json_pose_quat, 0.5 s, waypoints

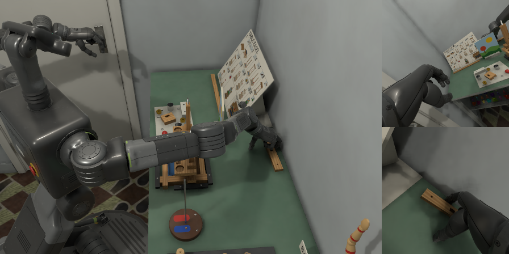R 683 -352 15, 1 0 -100, 81 -59 1, 91, tips 15 -6 125, 24 100 126, 6 100 126, -10 40 66, -21 39 60. L 367 311 312, 38 -18 -91, -82 38 -42, 22, tips 15 -28 124, 24 -66 125, 6 -65 125, -10 -40 66, -21 -39 60. Base. Camera -154 -791 1021, 49 51 -71, 72 -69 0
{"right": {"position": [0.683, -0.352, 0.015], "rotation": [0.002, 0.892, 0.451, 0.004], "gripper": 0.091, "thumb": [0.015, -0.006, 0.125], "index": [0.024, 0.100, 0.126], "middle": [0.006, 0.100, 0.126], "ring": [-0.010, 0.040, 0.066], "little": [-0.021, 0.039, 0.060]}, "left": {"position": [0.367, 0.311, 0.312], "rotation": [0.116, -0.524, 0.824, -0.184], "gripper": 0.022, "thumb": [0.015, -0.028, 0.124], "index": [0.024, -0.066, 0.125], "middle": [0.006, -0.065, 0.125], "ring": [-0.010, -0.040, 0.066], "little": [-0.021, -0.039, 0.060]}, "base": [0.000, 0.000, 0.000]}

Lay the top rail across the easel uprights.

{"right": {"position": [0.686, -0.354, 0.014], "gripper": 0.074, "thumb": [0.015, 0.003, 0.124], "index": [0.024, 0.092, 0.126], "middle": [0.006, 0.089, 0.125], "ring": [-0.010, 0.039, 0.065], "little": [-0.021, 0.039, 0.059]}, "left": {"rotation": [0.116, -0.523, 0.824, -0.184], "gripper": 0.023, "index": [0.024, -0.066, 0.126], "little": [-0.022, -0.039, 0.059]}}
